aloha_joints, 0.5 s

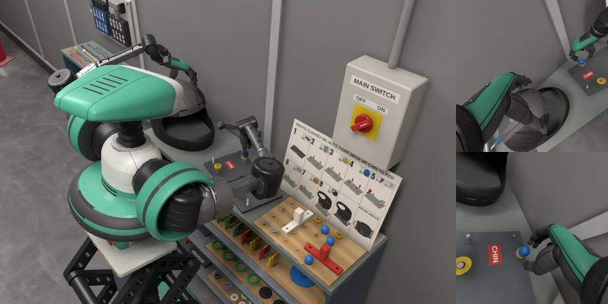R joints 84 7 -90 68 60 -50 29, 586 127 86, 0 0 -100, 77 64 0, 36, tips 15 21 125, 24 72 125, 6 73 126, -10 41 65, -22 40 58. L joints 93 91 -65 115 89 -73 15, 464 379 310, -1 1 -100, -99 16 1, 96, tips 15 12 123, 21 -106 124, 4 -106 125, -13 -107 122, -28 -104 102. Torso joints 233. Base. Camera -300 -809 1095, 50 60 -62, 76 -65 0
[1.617, 1.592, -1.131, 2.002, 1.551, -1.271, 0.270, 1.00, 0.015, 0.012, 0.123, 0.021, -0.106, 0.124, 0.004, -0.106, 0.125, -0.013, -0.107, 0.122, -0.028, -0.104, 0.102, 1.471, 0.115, -1.562, 1.183, 1.054, -0.876, 0.510, 0.37, 0.015, 0.021, 0.125, 0.024, 0.072, 0.125, 0.006, 0.073, 0.126, -0.010, 0.041, 0.065, -0.022, 0.040, 0.058, 0.233, 0.000, 0.000, 0.000]

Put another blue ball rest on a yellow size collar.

[1.617, 1.593, -1.132, 2.002, 1.552, -1.270, 0.269, 1.00, 0.015, 0.012, 0.123, 0.021, -0.106, 0.124, 0.004, -0.106, 0.125, -0.013, -0.107, 0.122, -0.028, -0.104, 0.102, 1.485, 0.523, -1.539, 1.569, 1.280, -0.849, 0.156, 0.37, 0.015, 0.021, 0.125, 0.024, 0.072, 0.125, 0.006, 0.072, 0.126, -0.010, 0.040, 0.066, -0.021, 0.039, 0.060, 0.233, 0.000, 0.000, 0.000]
